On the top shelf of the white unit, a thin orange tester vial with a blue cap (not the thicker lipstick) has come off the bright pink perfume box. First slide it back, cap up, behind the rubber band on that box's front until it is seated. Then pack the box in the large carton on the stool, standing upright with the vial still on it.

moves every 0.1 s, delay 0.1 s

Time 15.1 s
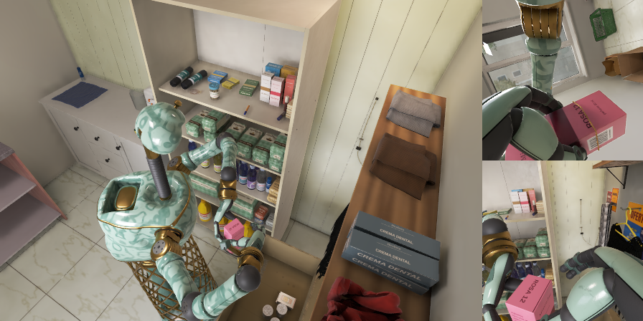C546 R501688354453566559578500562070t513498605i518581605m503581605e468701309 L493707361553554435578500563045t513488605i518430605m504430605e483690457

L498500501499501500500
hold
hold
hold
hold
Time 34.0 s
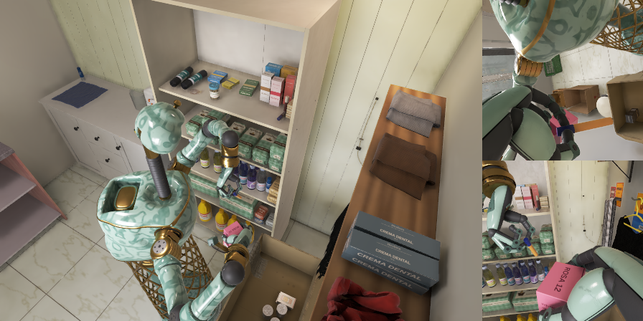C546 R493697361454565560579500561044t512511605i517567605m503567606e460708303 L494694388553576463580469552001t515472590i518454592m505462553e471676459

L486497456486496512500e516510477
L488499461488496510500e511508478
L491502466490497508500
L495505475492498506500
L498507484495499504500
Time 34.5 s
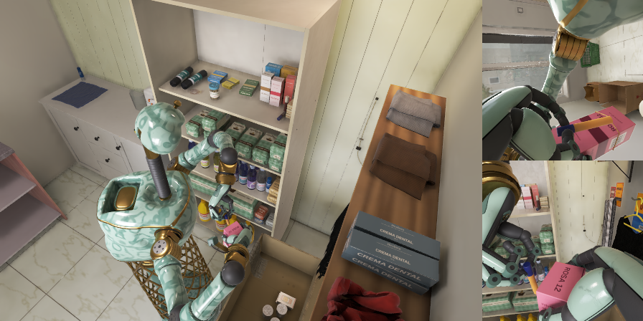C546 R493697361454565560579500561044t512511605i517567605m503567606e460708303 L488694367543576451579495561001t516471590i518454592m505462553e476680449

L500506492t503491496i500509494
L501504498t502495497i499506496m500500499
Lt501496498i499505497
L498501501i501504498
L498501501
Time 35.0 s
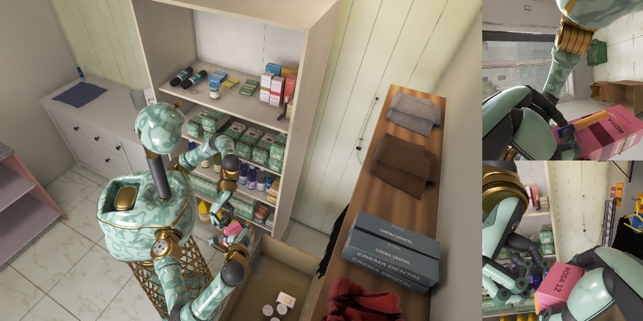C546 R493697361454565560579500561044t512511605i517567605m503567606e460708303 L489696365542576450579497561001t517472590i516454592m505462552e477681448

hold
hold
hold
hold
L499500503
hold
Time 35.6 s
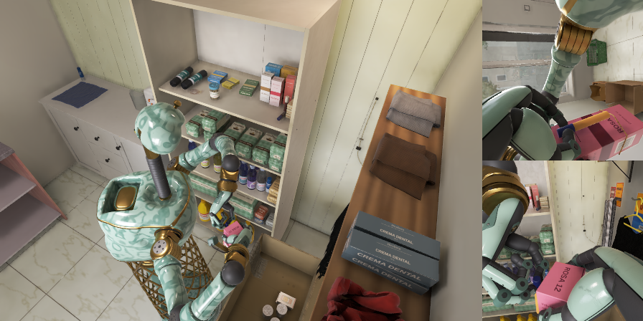C546 R493697361454565560579500561044t512511605i517567605m503567606e460708303 L489696365542576450579497561001t517472590i516454592m505462552e477681448

hold
hold
L498501500498500498500
L499503498495500497500
L501504497494500497500
L502506497495500497500
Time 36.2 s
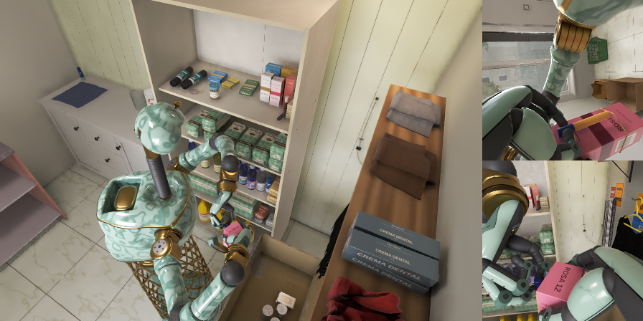C546 R493697361454565560579500561044t512511605i517567605m503567606e460708303 L490697364544572446579498561001t517472590i516454592m505462552e478682450

L500507499497500498500
L499508500
L499508501501500500500
L498508501501500501500
L498509501501500502500
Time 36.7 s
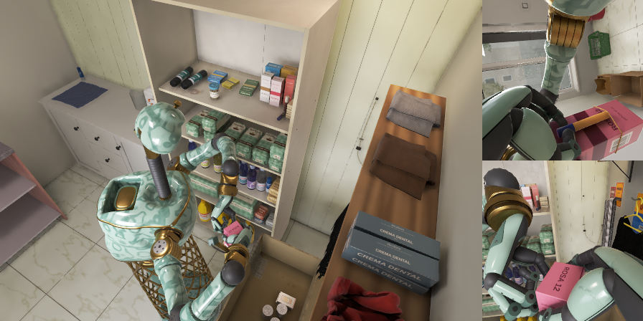C546 R493697361454565560579500561044t512511605i517567605m503568606e460708303 L491701363545570444579498561001t517472590i516454592m505462552e479684450

L499509501502500501500
L499507501502500501500
L499504501
L498502501
hold
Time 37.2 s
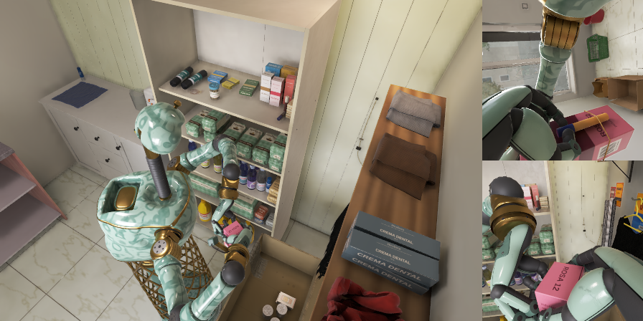C546 R493697361454565560579500561044t512511605i517567605m503568606e460708303 L491704362544572446579498561001t517472590i516454592m505462552e480685450

hold
hold
L499501501
L500502501
L499502502
L499504502500500499500
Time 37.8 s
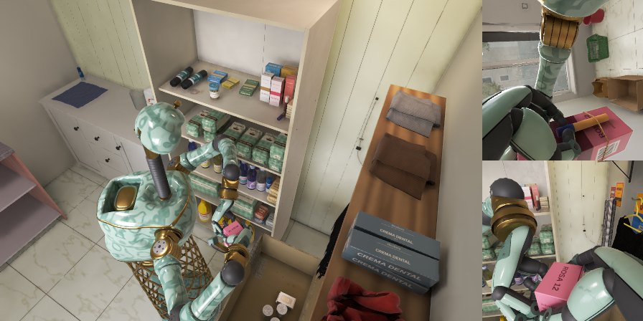C546 R493697361454565560579500561044t512511604i517567605m503568606e460708303 L491705362544572446579498561001t517472590i516454592m505462552e480685450

L499505501t499496498i501505497
L498506501
L498506501
L498505501
L498505501
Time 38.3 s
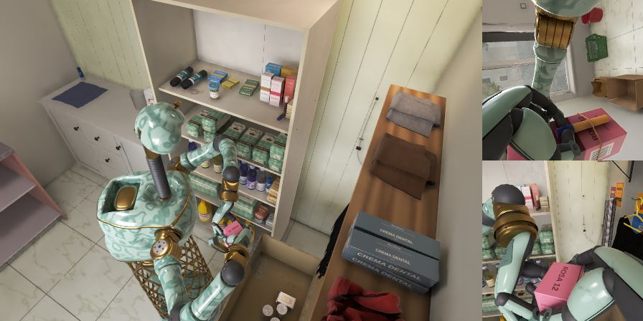C546 R493697361454565560579500561044t511511604i517567605m503568606e460708303 L491707362544572446579498561001t516472590i516454592m505462552e481686451

Lt500494498
Lt501493497i501506496
Rt505525495 Lt501492497i501507496
Lt501491496i501508495
Lt501493497i501507496
Lt500498499i500502499
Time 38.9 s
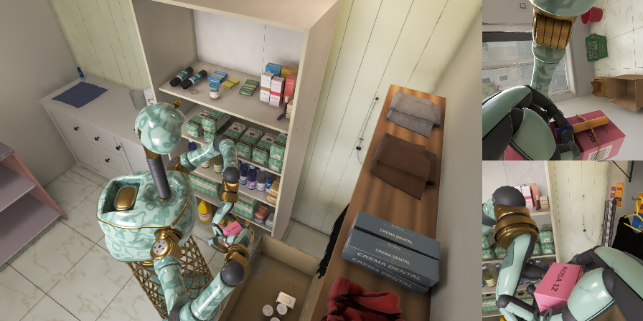C546 R493697361454565560579500561044t511511604i517567605m503568606e460708303 L491708362544572446579498561001t515472590i516454591m505462552e481686451

Lt500501500i500499500
Lt500502500i500498500
Lt500504501i500496500
Lt500505501i500495500
Lt499509500i499490500m500501504
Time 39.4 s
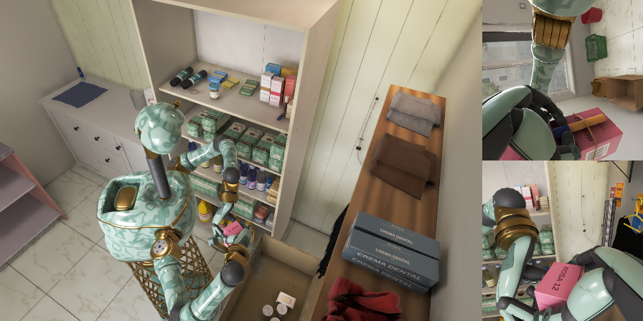C546 R493697361454565560579500561044t512510605i517567605m503567606e460708303 L491708362544572446579497561007t515475590i516450591m505462552e481686451

Lt499509500m500502506
Lt498508501i498494500m500501506
Li499498500m500500505
Lt499500500i499501500m500499505
Lt500495499i500504499m500500503
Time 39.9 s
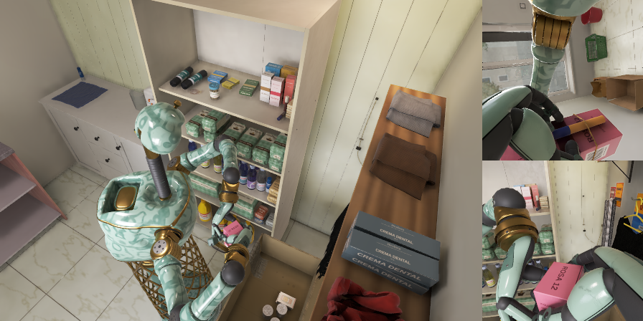C546 R493697361454565560579500561044t512510605i517567605m503567605e460708303 L491708362544572446579498561019t514485591i514443591m505464560e481686451

Lt500491498i501507497m500500499
Lt501489497i502509496m500500497
L498500502t500499500i499496501m500500502
L496500504
L494499508t500504502m500501504
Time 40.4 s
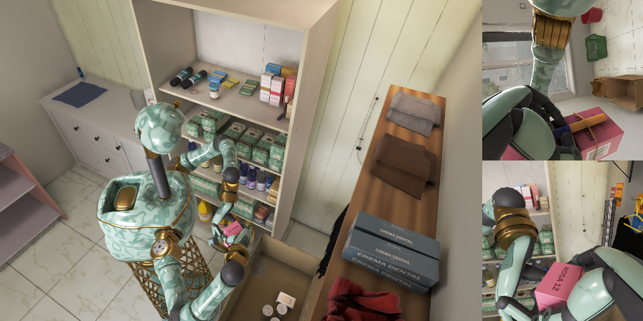C546 R493697361454565560579500561044t512510605i517567605m503567606e460708303 L490708363544572446579497561010t514477589i515445591m505464560e481686451

L490497513501499500500m500499504
L486493516501498501500t499505501i499495500m500499502
L486487516502496503500t498510501i499490500m500499500
L488483514504493505500m500500499
L490482510506490508500t499506500
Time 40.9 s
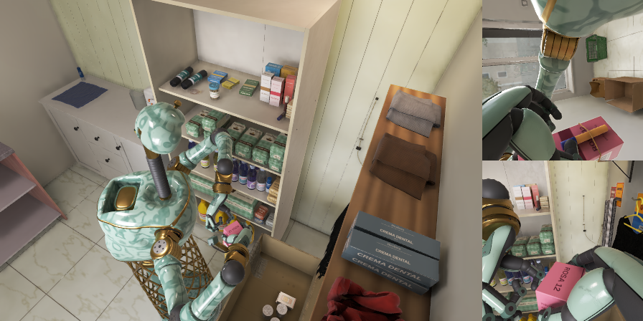C546 R493697361454565560579500561044t513510605i517567605m503567606e460708303 L485703370544576452575498567025t513487591i513434591m505463563e476681457

L492482507507488509500
L493482506508487509500e492490490
L493482507508487510500e493491488
L494483507508487510500e493492488
L494484507507488508500e494494487
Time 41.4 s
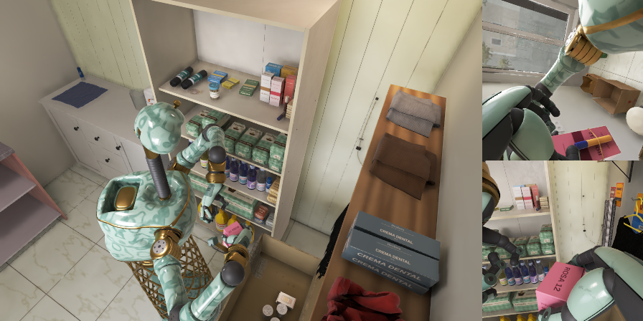C546 R493697361454565560579500561044t513510605i517567605m503567606e460708303 L481693374538589475556499583028t512489591i513432591m505463563e470674452

L494488506505491506500e495496489
L496492505503494504500
L498496503501497502500
hold
L498501501500500500500
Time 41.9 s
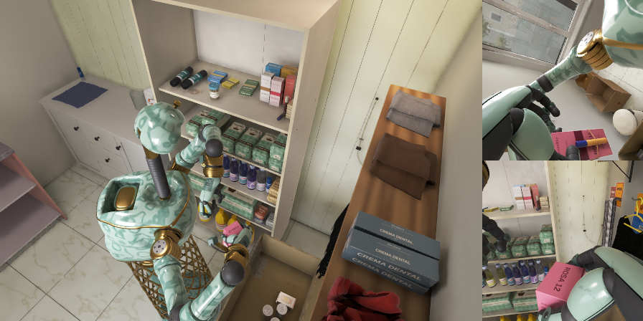C546 R493697361454565560579500561044t513510605i517567605m503567606e460708303 L480689376534593483548499588028t512489591i513432591m505463563e468672450

Rt501525494
hold
L498500502
R498501502 L498501502
R498505502e503506501 L498505502e502506497
R499510501e503512501 L499511502e502513497
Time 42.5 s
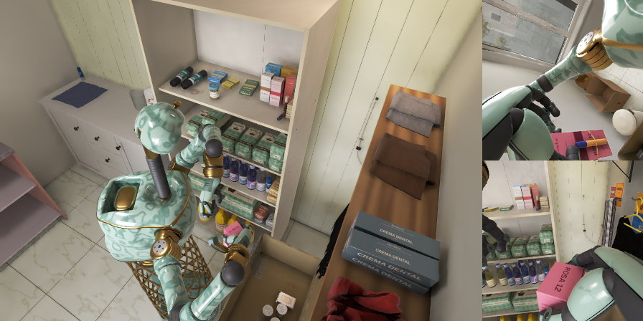C546 R493697361454565560579500561044t512511604i517567605m503567606e461709303 L480690376534593483548498588028t512489591i513432591m505463563e468673450

R499516501e502517501 L499517501e501518497
R499521501e501520500 L499522501e502521498
R499525501e499522499 L498526502e503522500
R498522501e500521500 L498523502e502521499
R498519502e501520501 L498519501e501521497
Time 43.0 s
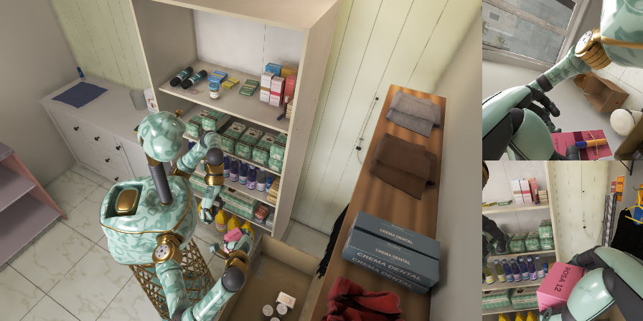C546 R493709361454565560579500561044t512511604i517567605m503568606e460720302 L480701376534593483548498588028t512489591i513432591m505463563e468684451

R498520502e501520501 L498521501e502521497
R498519501e502520501 L498520502e502521497
R498519501e502520501 L499519502e501521497
R499520502e502520501 L499520501e501521497
R499520501e501520501 L498521501e502521498
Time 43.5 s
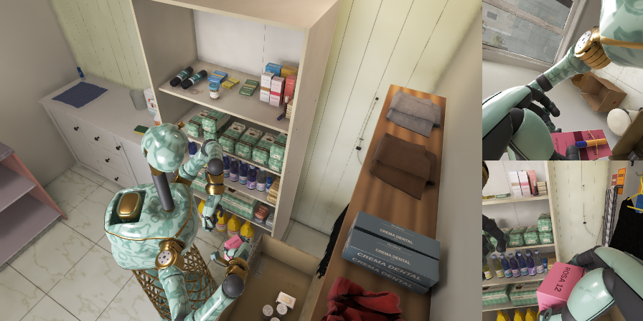C546 R493720361454565560579500561044t512511604i517567605m503568606e460732302 L480712376534593483548498588028t512489591i513432591m505463563e468695450

R498519501e501520500 L498521501e502521498
R498519501e501520501 L499520502e501521498
R499520501e501520501 L498520502e501521497
R499520501e502520501 L498520502e501521497
R498519502e502520501 L499520501e501521497
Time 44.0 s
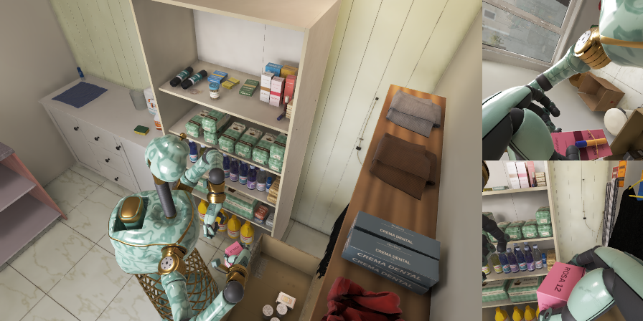C546 R493731361454565560579500561044t512511604i517567605m503568606e460743302 L480724376534593483548498588028t512489591i513432591m505463563e468707450

R498519502e502520501 L499520501e501521497
R499518501e502520501 L498519501e501521497
R499515501e504518502 L498515501e500520495
R498509501e504513502 L498510502e500515495
R498504501
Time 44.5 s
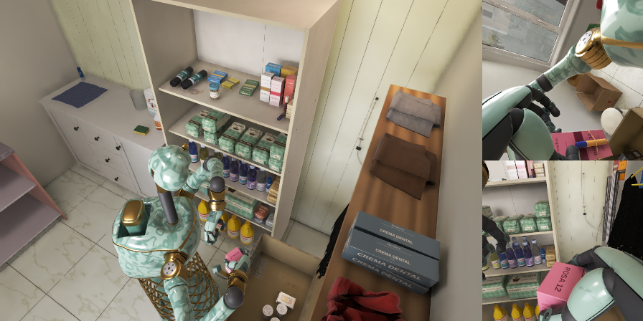C546 R493741361454565560579500561044t512511604i517567605m503568606e461753303 L480734376534593483548498588028t512489591i513432591m505463563e468717450

hold
hold
L499501501
hold
hold
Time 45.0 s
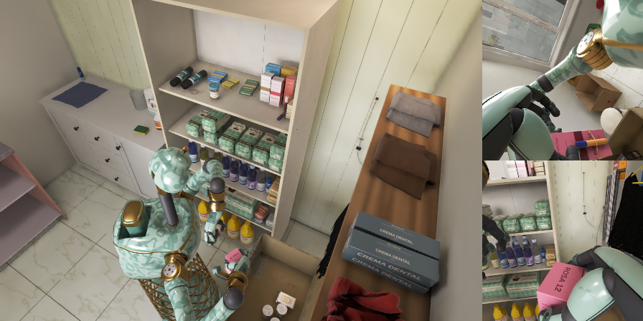C546 R493742361454565560579500561044t512511604i517567605m503568606e461753303 L480734376534593483548498588028t512489591i513432591m505463563e468717450

R501504502
R504510503
R509519505500501500500
R514528506
R518535507499502500500
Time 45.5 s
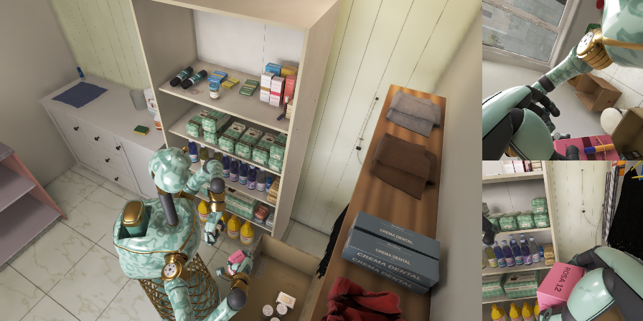C546 R498750363454565561580500560044t512511604i517567605m503568606e460756302 L480734376534593483548498588028t512489591i513432591m505463563e468717450

R520540508
R521542508500503500500
R520543508500503500500
R520544509500503499500
R519544510500504499500
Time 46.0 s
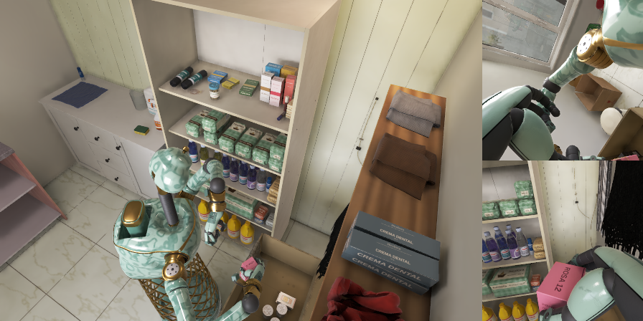C546 R510774367456564563582500557044t512511604i517567605m503568606e463761303 L480734376534593483548498588028t512489591i513432591m505463563e468717450

R518545510499505499500e509515505
R518545510500506499500e510517506
R518544511501507499500e510518507
R516544513501508499500
R515543515501510499500t503524495i501485498m500491498
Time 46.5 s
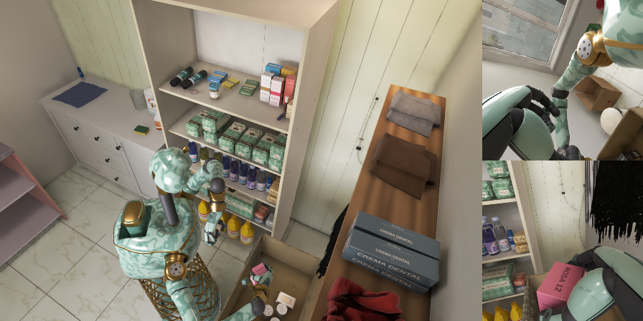C546 R520799373465564568588499547044t512511604i517567605m503568606e467770306 L480734376534593483548498588028t512489591i513432591m505463563e468717450

R514540516501511498500
R512534516501512498500
R510529516499513498500
R508523516496512499500
R507518515495510499500
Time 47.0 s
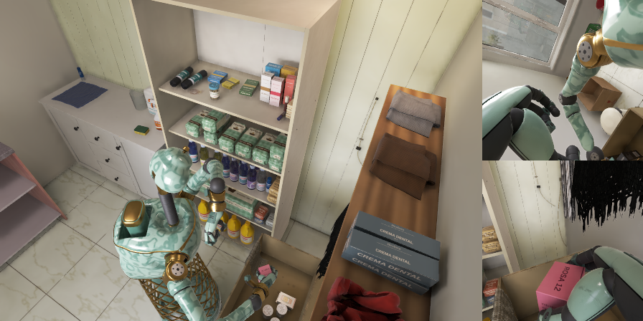C546 R528818382482565573596497527044t512511604i519567605m503568606e472775310 L480734376534593483548498588028t512489591i513432591m505463563e468717450

R505517512495508499500
R503520510496506500500
R502527506497504500500
R500535504498503500500
R498539503498501500500e494541509
